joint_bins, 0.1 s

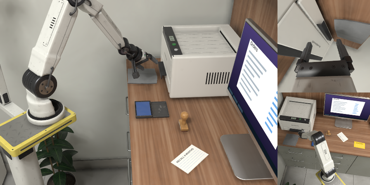R joints 4 27 118 34 -12 -76, 631 -56 136, 70 -16 -69, -37 75 -55, 68. Camera -328 -849 811, 62 55 -55, 66 -75 0

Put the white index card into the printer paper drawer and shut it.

122 133 129 134 111 119 255
